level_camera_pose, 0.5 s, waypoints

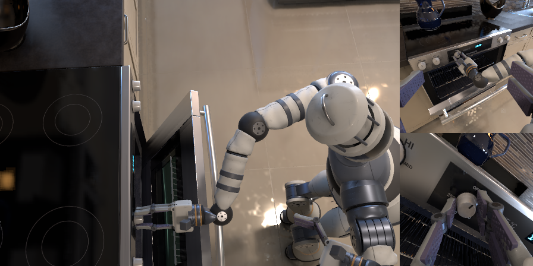R -158 1278 330, -100 0 -7, -5 -57 82, 32. L 208 1061 216, -86 29 41, 44 3 90, 120. Camera 2148, 1 90 43, 100 -1 0
R460820333400500493495443582032 L552765304414529541544503590120

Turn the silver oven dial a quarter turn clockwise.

R460820333400500493494535594015
